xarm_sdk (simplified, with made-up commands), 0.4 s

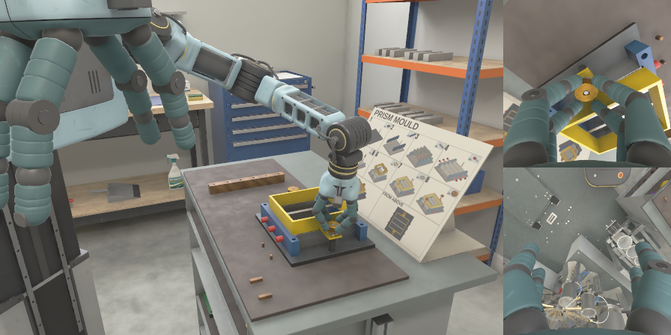R 426 -199 454, 0 0 -100, 0 100 0, 112, tips 19 -66 131, 19 66 131, -19 66 131, -19 -66 131. L 428 391 98, -14 13 -98, -97 -22 11, 11, tips 19 13 131, 19 -14 131, -19 -13 131, -19 13 131. Base. Camera 631 -369 539, -44 82 -37, 89 46 -3
right.set_servo_cartesian([425.7, -198.8, 453.7, -180.0, 0.1, 179.9])
right.set_gripper_position(850)
right.move_thumb(18.6, -65.9, 131.2)
right.move_index(18.6, 65.7, 131.2)
right.move_middle(-18.6, 65.7, 131.2)
right.move_ring(-18.6, -65.7, 131.2)
left.set_servo_cartesian([428.0, 390.7, 97.6, 173.8, 9.0, -78.4])
left.set_gripper_position(80)
left.move_thumb(18.8, 13.0, 131.2)
left.move_index(18.6, -13.7, 131.0)
left.move_middle(-18.6, -13.4, 131.2)
left.move_ring(-18.6, 12.8, 131.1)
base.move(0.0, 0.0, 0.0)

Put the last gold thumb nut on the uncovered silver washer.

right.set_servo_cartesian([425.8, -198.6, 453.7, -180.0, 0.1, 179.9])
left.set_servo_cartesian([427.9, 391.1, 102.6, 185.5, 9.7, -13.9])
left.set_gripper_position(93)
left.move_thumb(18.1, 14.6, 130.6)
left.move_index(18.6, -14.3, 130.8)
left.move_middle(-18.6, -13.8, 131.0)
left.move_ring(-18.6, 14.9, 131.1)
